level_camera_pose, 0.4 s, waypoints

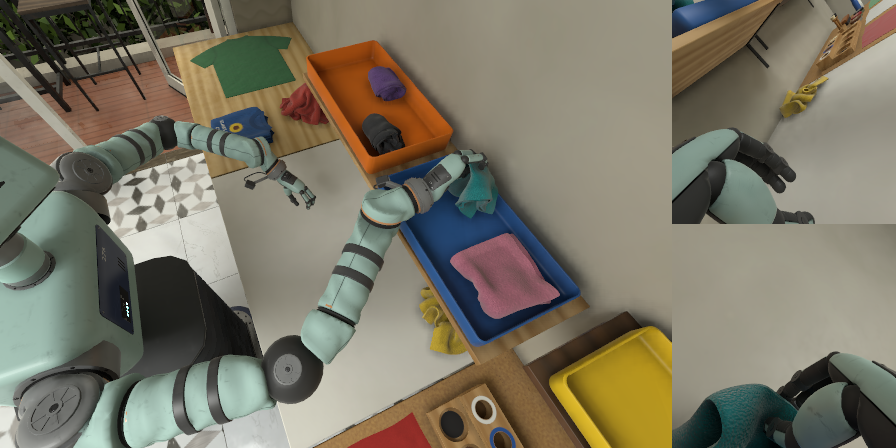R 262 453 390, 83 41 38, 37 -91 17, 4, tips 14 34 102, 18 51 105, 3 50 105. L -94 795 536, 21 96 -17, -90 26 35, 29, tips 12 -19 104, 18 -60 106, 3 -60 105. Base. Camera 1696, 1 86 51, 100 -1 0
R566613348583541538537409517004t500500500i500500500m500500500 L476699384521596483410526535029t500500500i500500500m500500500 B500500500

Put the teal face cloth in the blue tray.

R553625342564570532564429528000t501514494i499485494m501493497
